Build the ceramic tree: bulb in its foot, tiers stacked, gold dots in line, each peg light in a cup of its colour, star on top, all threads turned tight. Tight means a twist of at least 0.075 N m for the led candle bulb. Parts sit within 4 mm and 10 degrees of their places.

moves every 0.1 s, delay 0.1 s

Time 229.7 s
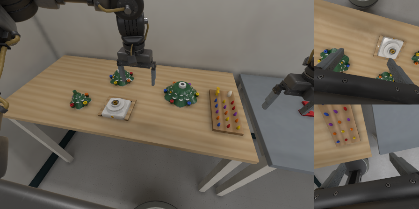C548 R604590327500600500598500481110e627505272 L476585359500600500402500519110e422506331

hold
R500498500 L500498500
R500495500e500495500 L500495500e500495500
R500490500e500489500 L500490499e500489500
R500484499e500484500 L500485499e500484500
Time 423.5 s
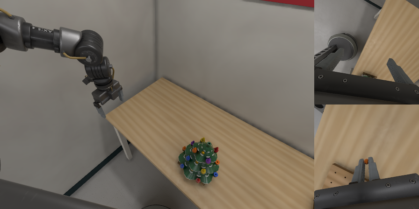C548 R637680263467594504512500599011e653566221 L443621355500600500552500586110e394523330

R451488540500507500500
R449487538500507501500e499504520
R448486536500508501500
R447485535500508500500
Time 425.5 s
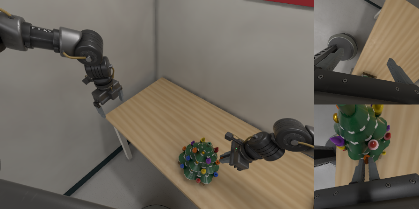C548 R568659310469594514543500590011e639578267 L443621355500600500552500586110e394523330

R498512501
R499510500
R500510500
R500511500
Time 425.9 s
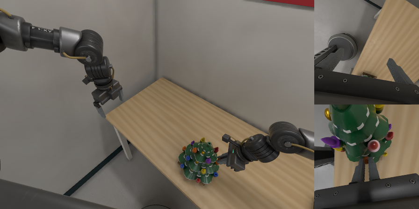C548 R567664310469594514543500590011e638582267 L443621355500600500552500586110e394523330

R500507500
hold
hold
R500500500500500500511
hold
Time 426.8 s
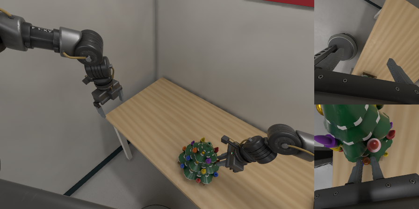C548 R567666310469594515543500590022e637582267 L443621355500600500552500586110e394523330

R516483492
R528487488500501500500
R539496485500503500500
R548503481500504500500
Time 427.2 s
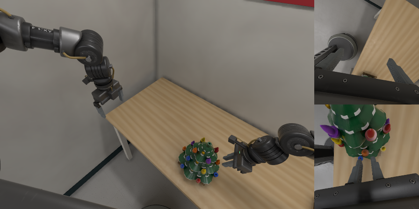C548 R577661306470594515544500590022e644577257 L443621355500600500552500586110e394523330

R554507479500504500500e519484455
R555510477500504500500e516482456
R555511476500504500500
R553513475500505500500
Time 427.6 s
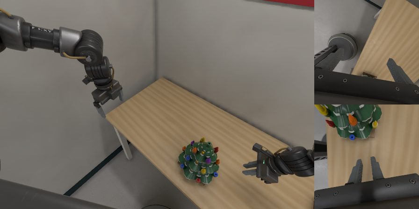C548 R599664297470594517550500587022e651570238 L443621355500600500552500586110e394523330

R553514475500505500500
R553515474500505500500
R552516474500506500500
R551517473500506500500
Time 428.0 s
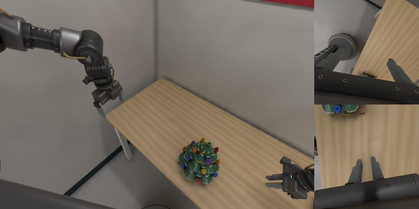C548 R622671287471594519556500583022e653566225 L443621355500600500552500586110e394523330

R551517472500505499503
R550516470500505499500
R549516470500505500500
R549516470500505500500
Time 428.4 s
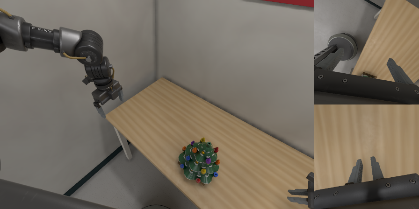C548 R644678274473594521562500578025e653565218 L443621355500600500552500586110e394523330

R550516469500505500500
R549514469500505500500
R546513471500504499500
R537511476500503499500
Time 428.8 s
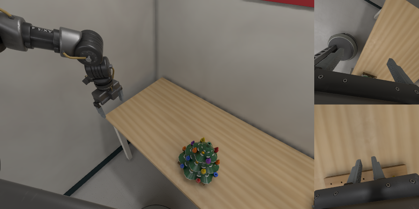C548 R666684261474594523568501574025e652569218 L443621355500600500552500586110e394523330

R526508483
R514504491
R504501497500501499500
hold
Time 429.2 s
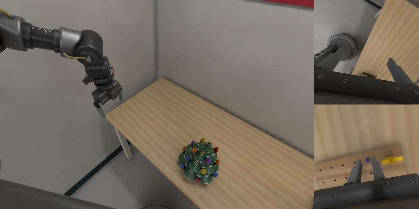C548 R675687255475594524569500572025e652572219 L443621355500600500552500586110e394523330

hold
R500513500
R501526500
R500524500
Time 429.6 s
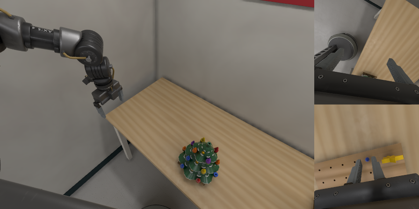C548 R675691255476594524569500572025e651577222 L443621355500600500552500586110e394523331

R500513500500500500484
R500505500
hold
hold
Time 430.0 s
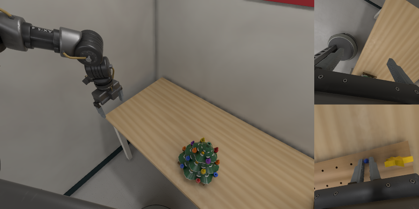C548 R675696255475594524569500572011e649581223 L443621355500600500552500586110e394523330

R500498500
R500488501500500500497
R497478502
R481478508e507470490
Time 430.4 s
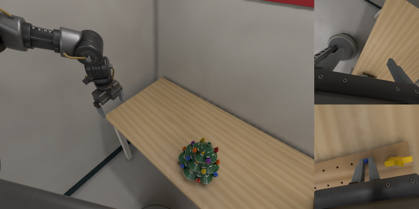C548 R675693255476594524570500572011e651576221 L443621355500600500552500586110e394523330

R462483516
R449486522
R444487525
R441488526
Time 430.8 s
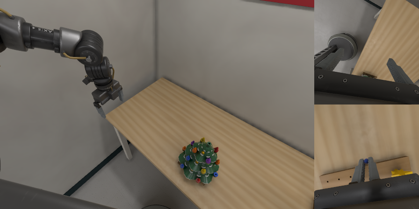C548 R658686262476594524570500572011e653566217 L443621355500600500552500586110e394523330

R440489525
R440491526
R440493526
R440495526
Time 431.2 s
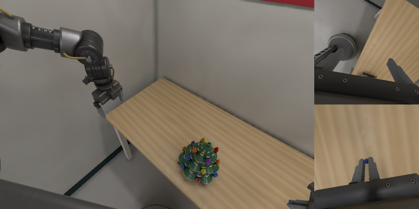C548 R633682273476594524570500572011e653567219 L443621355500600500552500586110e394523330

R439496526500499501500
R440497525e496518528
R440497525e494520533
R440496525e490523537
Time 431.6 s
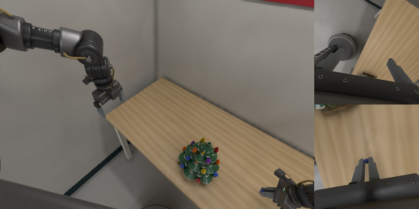C548 R607680284475594523569500572011e651575231 L443621355500600500552500586110e394523330

R440495525e487524540
R441493526e484523544
R443493525e480522547
R454494521
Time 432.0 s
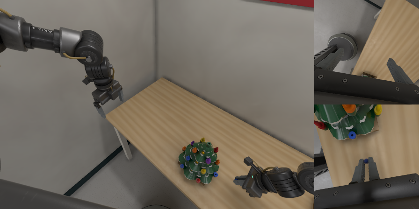C548 R581678295475594523569500572011e644585249 L443621355500600500552500586110e394523330

R466496515
R482498508
R495499502
hold
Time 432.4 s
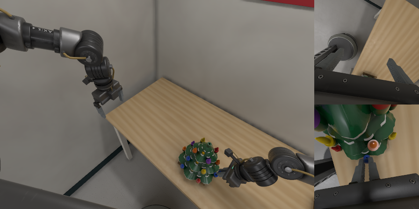C548 R569676300475594523569500572011e639589257 L443621355500600500552500586110e394523330

hold
hold
hold
R498505500
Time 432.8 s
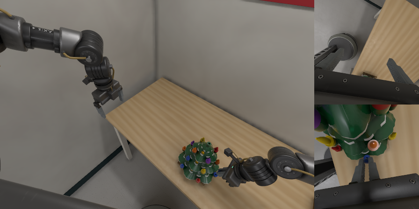C548 R569676301475594523569500572011e639589258 L443621355500600500552500586110e394523330

R498511500
R499512500501501499500
R500510500
R500510500500500500500
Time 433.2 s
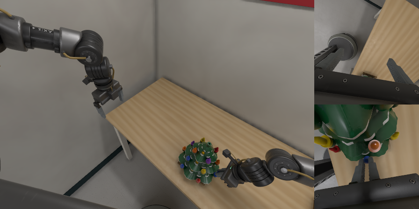C548 R568680301476594524570499572011e638592257 L443621355500600500552500586110e394524330

R500511500
R500507500
hold
R500500500
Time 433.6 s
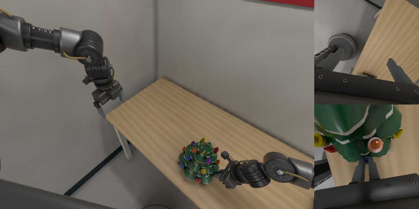C548 R568684301476594524569500572011e637593257 L443621355500600500552500586110e394523330

hold
R500500500500500500511
hold
hold
hold
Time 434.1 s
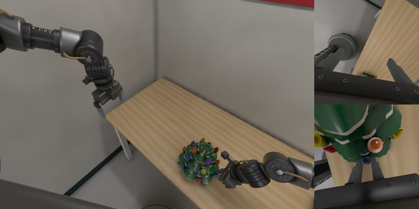C548 R569684301476594524569500572022e637593257 L443621355500600500552500586110e394524330

R501498499
R505490494
R513482489500499500500
R529484485499494499500
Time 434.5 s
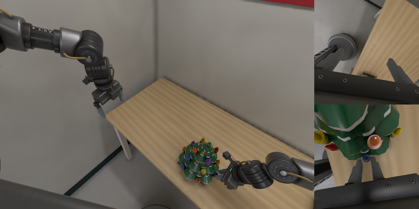C548 R571680298476594524569500572022e640590254 L443621355500600500552500586110e394523330

R543490482498487498500
R553493481498482497500
R557493481498480496500e517470474
R555493481498480496500e514471477
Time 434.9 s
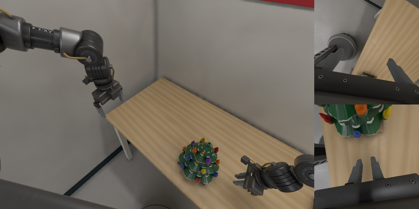C548 R592676291475596515550499587022e648578243 L443621355500600500552500586110e394523330

R552492482498480496503
R550492483498479496500
R549492484498479495500
R549491485499479495500
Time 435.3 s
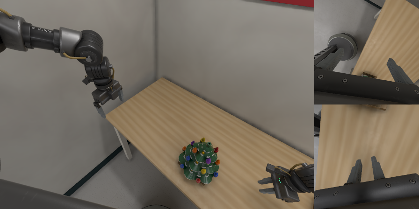C548 R615672283478597505521499598025e652569234 L443621355500600500552500586110e394523330

R548491485499479495500
R548491485499479495500
R547490486500479495503
R547491486501479495500
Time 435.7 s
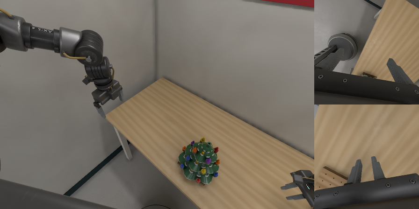C548 R635668277484599499490499599025e653564228 L443621355500600500552500586110e394523330

R548492486501479495504
R550494486501479495500
R551498486501479495500
R552506487502479495500
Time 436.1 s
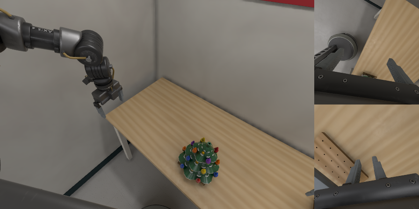C548 R657666271491600497459499591029e654562224 L443621355500600500552500586110e394523330

R553513487502479496500
R553521488502479496500
R551527490503481496500e498512518
R541526491502485497500e496514518
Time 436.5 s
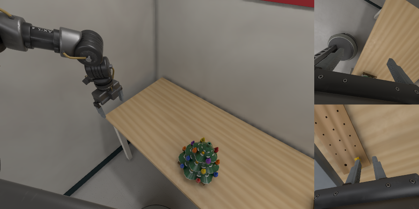C548 R680674266497600499434499575029e653565228 L443621355500600500552500586110e394523330

R529520495502489497500
R515512497501494498500
hold
hold
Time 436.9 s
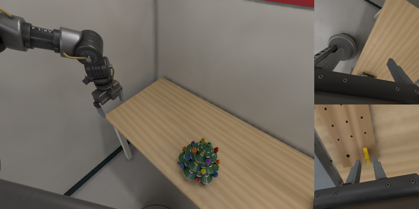C548 R688680264499600500427500568029e652570232 L443621355500600500552500586110e394523330

R499500500
R499503500
R500514501
R500524501
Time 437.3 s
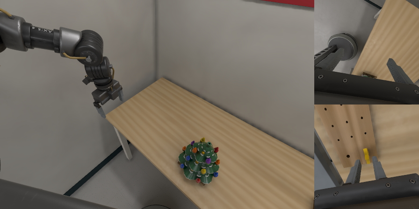C548 R688682264500600500427500568029e652571234 L443621355500600500552500586110e394523330

R499526501
R499521500501500499500
R500514500
R500508500500500500478
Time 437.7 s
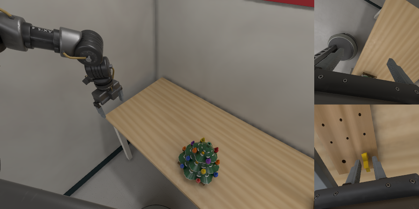C548 R687691264500600501427500568029e649578237 L443621355500600500552500586110e394523330

R500504500
hold
hold
hold
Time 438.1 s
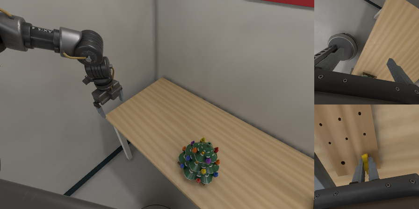C548 R688693264500600500427500568010e648580238 L443621355500600500552500586110e394523330

hold
R500498500500500500496
R499487500
R497475501
R483470507500504500500
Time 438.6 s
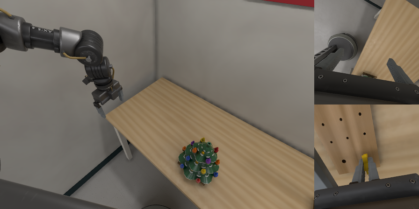C548 R687687265500600500427500568010e650575235 L443621355500600500552500586110e394523330

R466471513500509500500
R455469518500513500500
R451467521500515500500
R450467522500516501500
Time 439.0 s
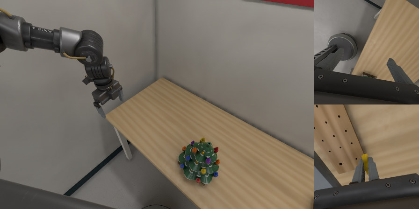C548 R670674272501600500440500580009e653565227 L443621355500600500552500586110e394523331

R450468522500517501500
R450469521500518501500
R451469521500519501500
R451469522499519501500e500494518
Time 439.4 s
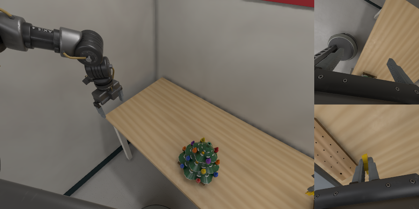C548 R649660281501600501463499593009e654561227 L443621355500600500552500586110e394523330

R452470522499519501500e499495523
R453472522499519500500
R452473521499519501500e496496532
R452474521500518501500e494486539
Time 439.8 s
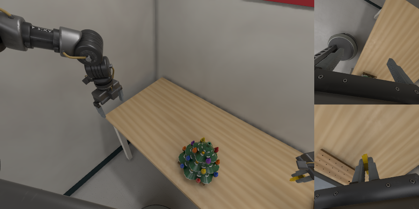C548 R628647290501600500490500599009e653559239 L443621355500600500552500586110e394523330

R451475521500518500500e491481545
R451477520499519500500e487475549
R449478521499519501500e482468552
R448480521500519501500e476463553
